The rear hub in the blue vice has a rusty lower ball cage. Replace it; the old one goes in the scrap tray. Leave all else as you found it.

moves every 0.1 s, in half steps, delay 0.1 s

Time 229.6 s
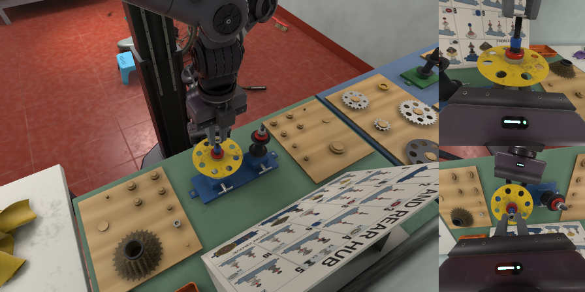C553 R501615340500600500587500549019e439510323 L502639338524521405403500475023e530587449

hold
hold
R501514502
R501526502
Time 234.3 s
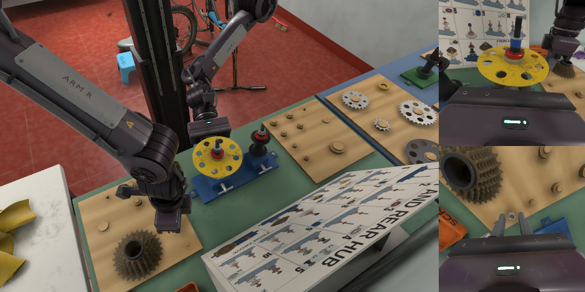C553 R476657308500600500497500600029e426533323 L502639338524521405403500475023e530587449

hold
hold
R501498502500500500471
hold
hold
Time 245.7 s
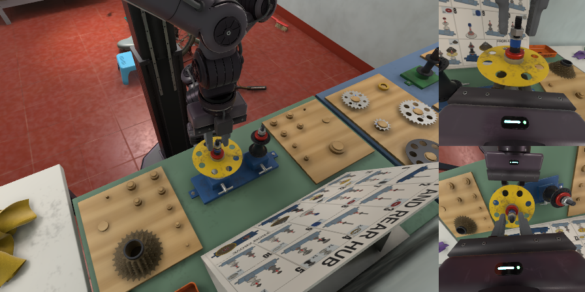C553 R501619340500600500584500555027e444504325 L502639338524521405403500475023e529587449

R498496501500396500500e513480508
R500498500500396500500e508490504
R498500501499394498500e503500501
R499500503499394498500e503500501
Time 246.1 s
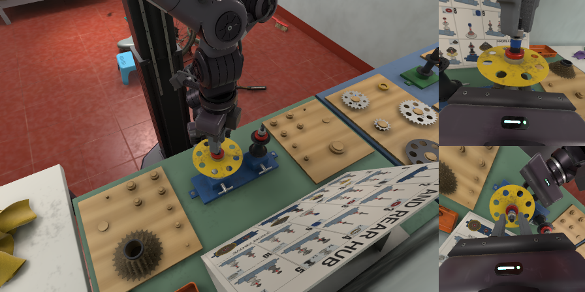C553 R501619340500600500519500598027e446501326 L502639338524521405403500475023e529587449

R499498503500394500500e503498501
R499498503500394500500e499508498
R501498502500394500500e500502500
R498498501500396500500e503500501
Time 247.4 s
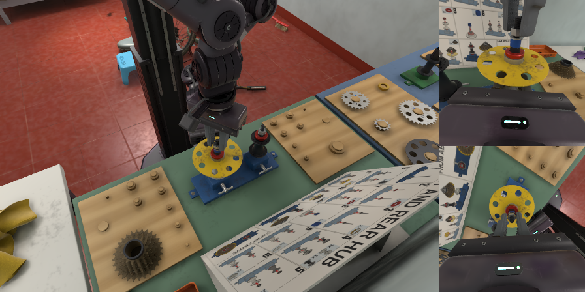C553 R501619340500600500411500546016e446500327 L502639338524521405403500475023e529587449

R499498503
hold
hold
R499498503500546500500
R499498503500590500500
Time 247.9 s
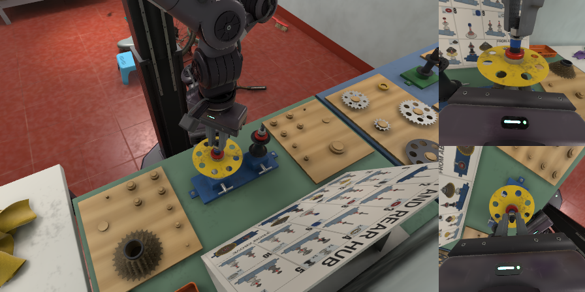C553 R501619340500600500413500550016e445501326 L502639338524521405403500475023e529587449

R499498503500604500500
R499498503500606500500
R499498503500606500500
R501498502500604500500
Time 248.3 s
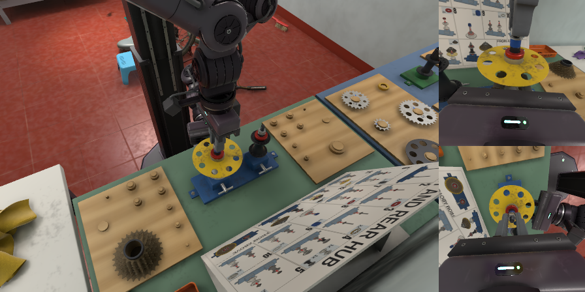C553 R501619340500600500475500597016e441509324 L502639338524521405403500475023e529587449

R501498502500606500500
R501498502500606500500
R501498502500606500500
R501498502500606500500e491526499
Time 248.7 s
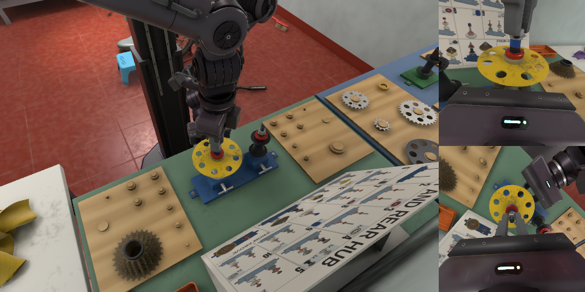C553 R501619340500600500552500585016e438516323 L501639338524521405403500475023e529587449

R500498500500606500500
R500498500500606500500
R498498501498606501500
R498498501498606501500e496522501
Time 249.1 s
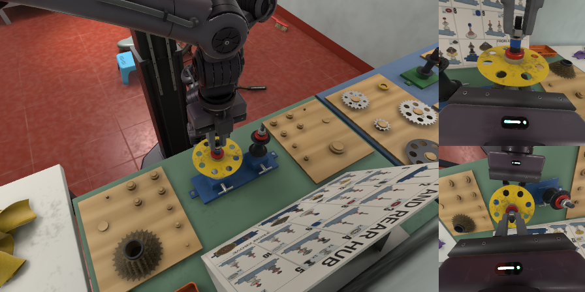C553 R501619340500600501598500521016e435522322 L502639338524521405403500475023e529586449

R498498501500606500500
R498498501500606500500e500502500
R498498501500606500500e504496501
R498498501498604501500e509494501
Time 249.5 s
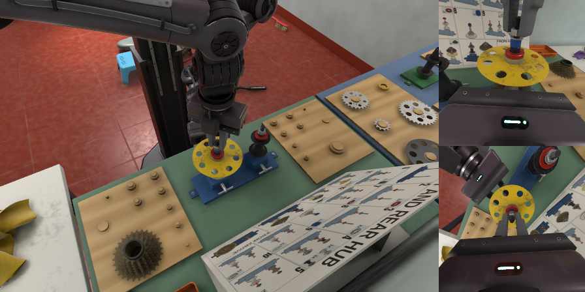C553 R501619340500600500583500444016e434524322 L502639338524521405403500475023e529587449

R498498501500604500500
R498498501500606500500e504498501
R498498501500606500500
R498498501500606500500e504498501
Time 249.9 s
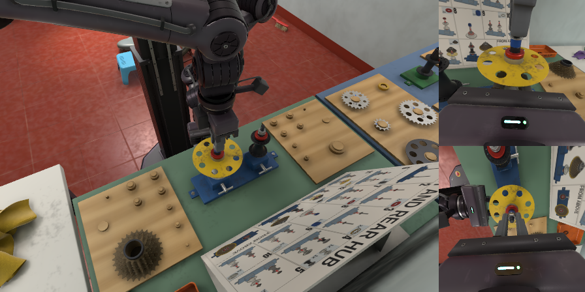C553 R501619340501600500518500402016e434525322 L502639338524521405403500475023e529587449

R496498501501606502500e506492500
R496498501500604500500
R497498503500606500500
R497498503500598500515
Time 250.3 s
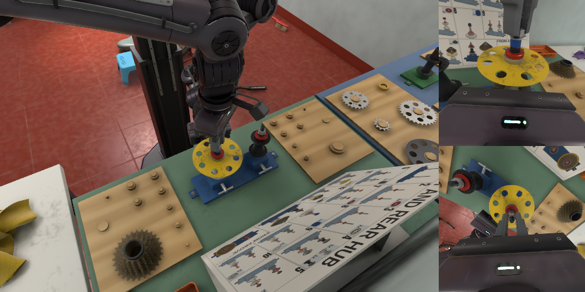C553 R501619340500600500441500419016e433526323 L502639338524521405403500475023e529587449

R497498503500560500511
R499498503500522500500
hold
hold
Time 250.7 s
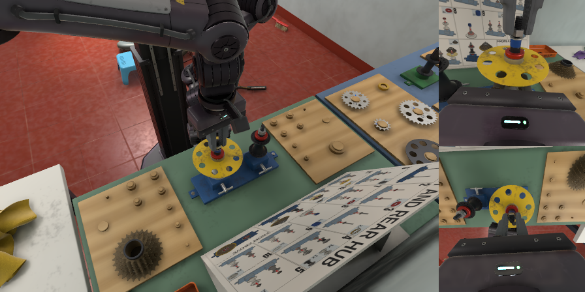C553 R501619340500600500415500447019e433529323 L502639338524521405403500475023e529587449

hold
hold
hold
R499498503500454500500e506484498
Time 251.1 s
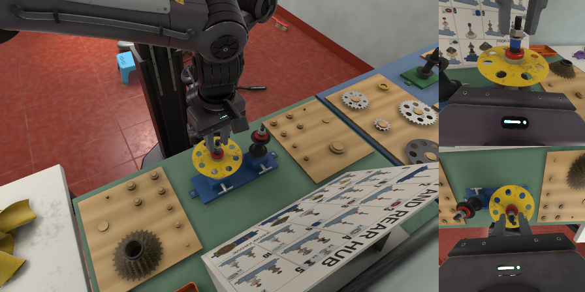C553 R501619340500600500415500447027e433529323 L501639338524521405403500475023e529587449

R499498503500410500500
R499498503500396500500
R499500503500394500500e510476499
R501500504500394500500
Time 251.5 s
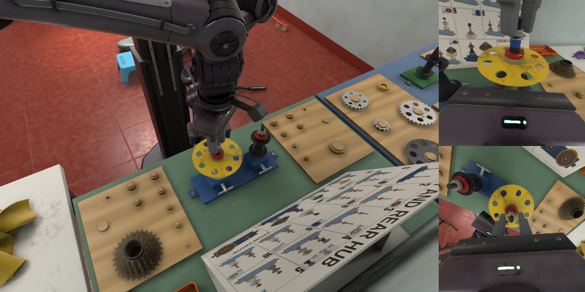C553 R501619340500600500473500404027e434523322 L502639338524521405403500475023e529587449

R501498502500394500500e517470501
R499498503500394500500
R499498503500394500500
R499498503500396500500
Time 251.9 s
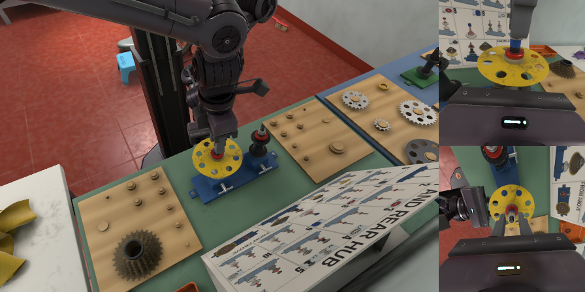C553 R501619340500600500552500414027e437517322 L502639338524521405403500475023e529587449

R499498503500396500500e516472503
R499498503499394498500
R499498503499394498500e517470507
R498498501500394500500 Le499500496
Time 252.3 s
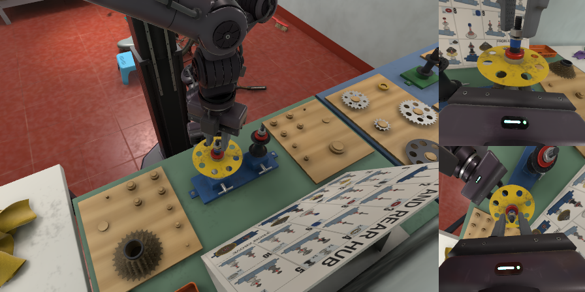C553 R501619340500600500597500477027e440511323 L502639338524521405403500475023e530588449

R499498503500394500500
R501498502500394500500
R499500503500394500500
R499498503499396498500e521470512
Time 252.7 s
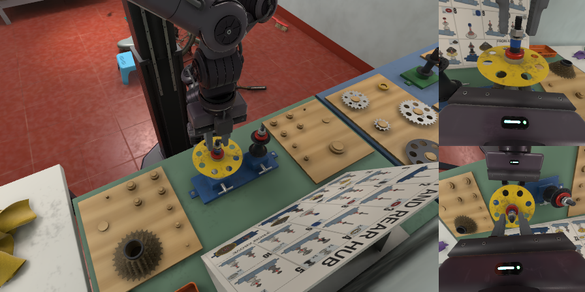C553 R501619340500600500584500555027e444504325 L502639338524521405403500475023e529587449

R498498501499396498500e513480508
R500498500500394500500
R499500503500394500500e505500503
R501498502500394500500e494512495
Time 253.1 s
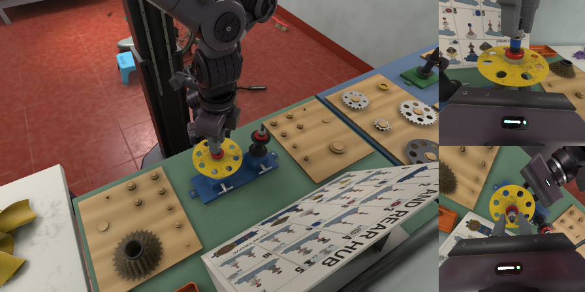C553 R501619340500600500518500598027e446500327 L502639338524521405403500475023e529587449

R497498503500396500500
R498498501500396500500e503500501
R499498503500394500500e500500500
R499500503500394500500e500500500
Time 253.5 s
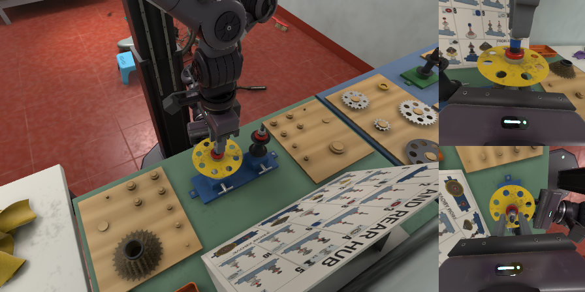C553 R500619340500600500442500582027e446501327 L502639338524521405403500475023e529587449

R501498502500402500500e497508497
R499498503500438500500
hold
hold
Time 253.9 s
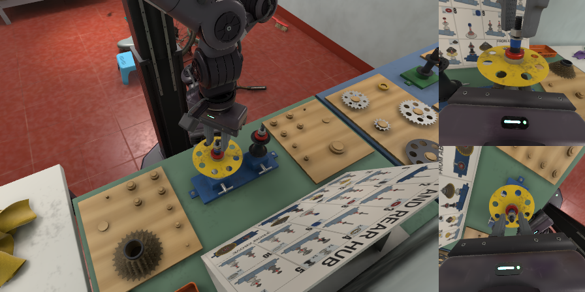C553 R501619340500600500411500546027e446501326 L502639338524521405403500475023e529587449

R499500503500500500473
hold
hold
hold
hold
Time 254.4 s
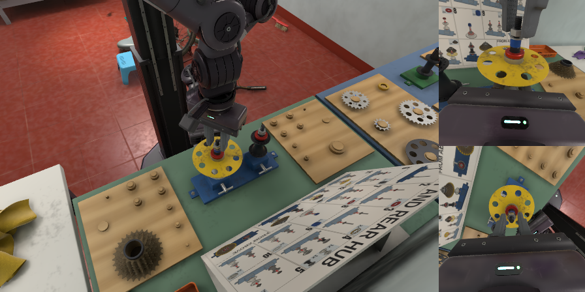C553 R501619340500600500411500546017e446501326 L502639338524521405403500475023e529587449

R499498503
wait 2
R499498503500546500500
R499498503500590500500
R499498503500604500500
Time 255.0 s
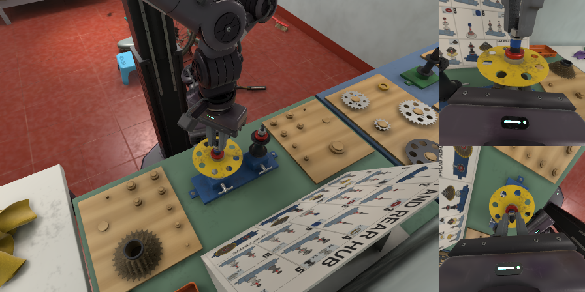C553 R501619340500600500425500566016e444504325 L502639338524521405403500475023e529587449

R499498503500604500500
R499498503500606500500
R499498503500606500500
R499498503500606500500
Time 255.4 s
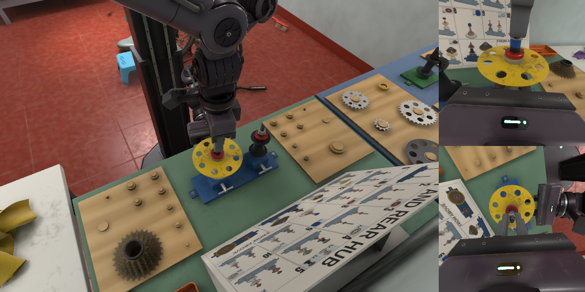C553 R501619340500600500494500600016e440512323 L502639338524521405403500475023e529587449

R499498503500606500500
R499498503500606500500
R499498503500606500500
R499498503500606500500e494524500
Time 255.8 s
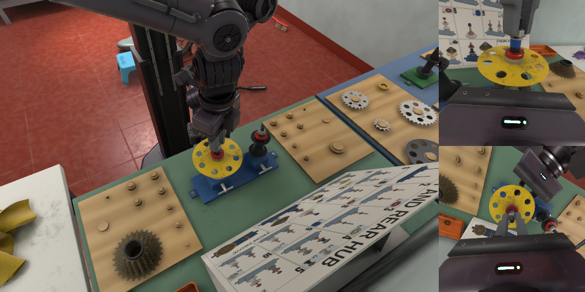C553 R501619340500600500568500573016e437519322 L502639338524521405403500475023e529587449

R499498503500606500500
R499498503500606500500
R498498501500606500500
R498498501500604500500e503504501
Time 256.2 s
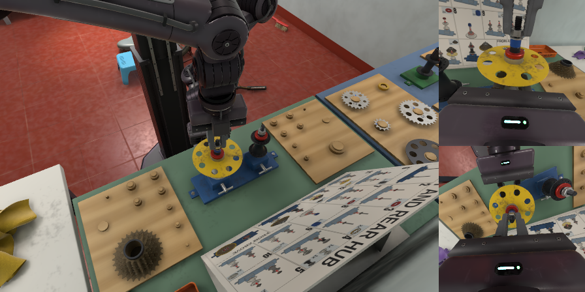C553 R501619340500600500600500501016e434525322 L502639338524521405403500475023e529587449

R498498501500606500500
R498498501500606500500e504498501
R498498501500606500500e504498501
R498498501500606500500e502494499
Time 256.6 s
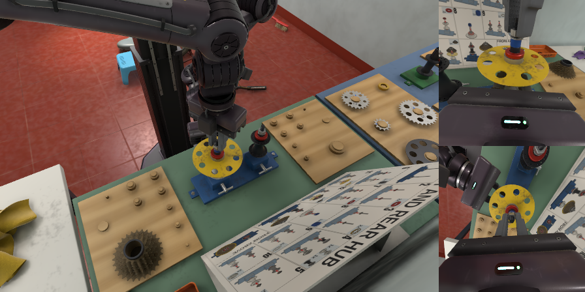C553 R501620340500600500570500429016e434524322 L502639338524521405403500475023e529587449

R498498501500606500500e504498501
R498498501500606500500e503504501
R498498501500606500500e504498501
R499498503500606500500e504498501
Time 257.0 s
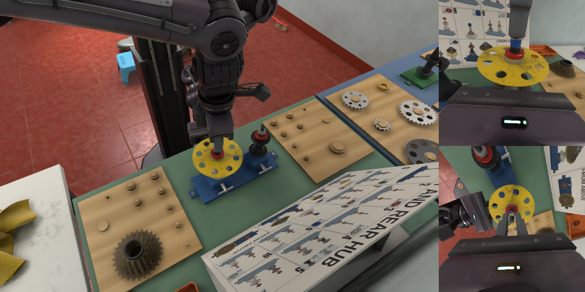C553 R501620340501600500497500400016e434524322 L502639338524521405403500475023e529587449

R499498503500604500500e504498501
R499498503500604500500
R499498503500598500515e499516503
R499498503500562500511
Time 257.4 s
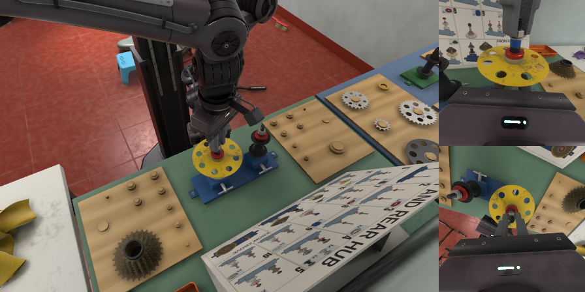C553 R501620340500600500427500432016e434526323 L502639338524521405403500475023e529587449

R499498503500522500500
hold
hold
hold
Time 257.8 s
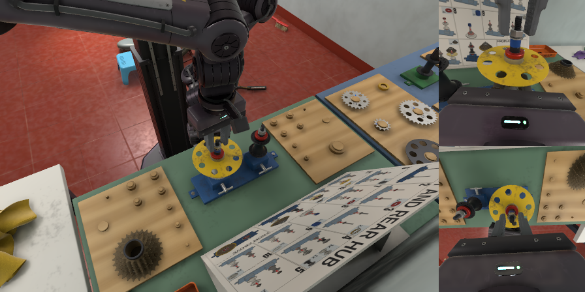C553 R501620340500600500416500446027e434526323 L502639338524521405403500475023e529587449

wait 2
R499498503500456500500
R499498503500410500500
R501498502500396500500e515472500
R499500503500396500500
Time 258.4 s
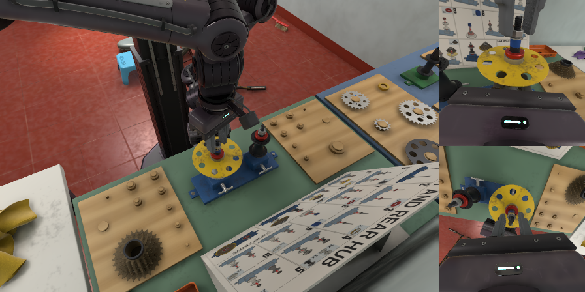C553 R501620340500600500446500416027e435522322 L502639338524521405403500475023e529587449

R499498503500394500500
R499498503500394500500e515472502
R499498503500394500500
R499498503500394500500
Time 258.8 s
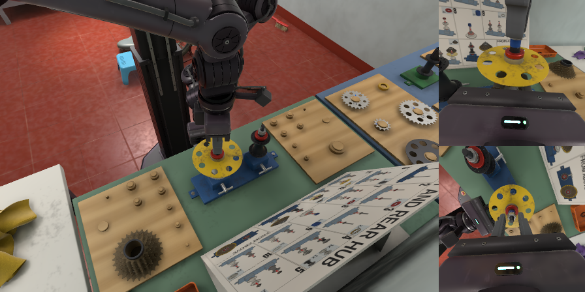C553 R501620340500600500523500403027e438516322 L502639338524521405403500475023e529587449

R499498503500394500500e516468503
R501498502500394500500
R501498502500394500500
R498498501500396500500
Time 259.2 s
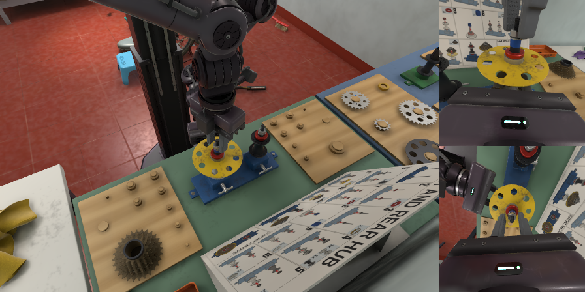C553 R501620340500600500586500450027e441510324 L502639338524521405403500475023e529587449

R499498503499396498500e518468509
R499498503499394498500
R499498503500394500500
R498498501500396500500
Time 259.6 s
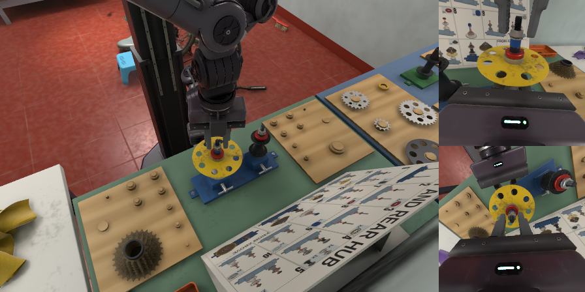C553 R501619340500600500596500527027e444503326 L502639338524521405403500475023e529587449

R500498500500394500500e511484507
R499500503500394500500e505496503
R499500503500394500500e502504499
R499498503500394500500e499506498
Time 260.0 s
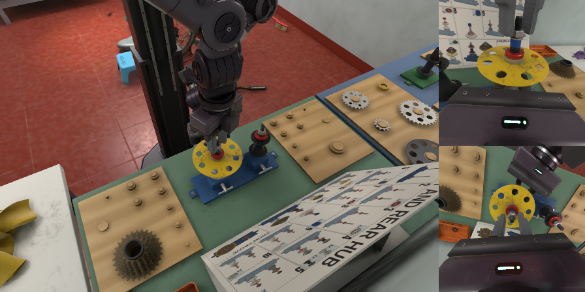C553 R501620340500600500547500588027e446501326 L502639338524521405403500475023e529587449

R501498502500394500500e500502500
R499498503500396500500e503498501
R499498503500394500500e500498500
R500498500500394500500e503498501
